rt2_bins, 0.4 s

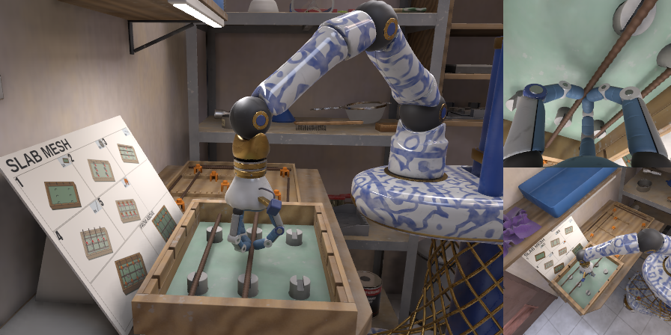R 486 361 41, 0 0 -100, 100 0 0, 3, tips 0 -14 131, 5 5 132, -5 5 132. Base. Camera 448 1049 390, 5 -96 -26, -100 -5 1

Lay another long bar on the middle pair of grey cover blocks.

0 128 128 122 128 128 128 230 128 128 128 128 128 128 128 128 128 128 128 128
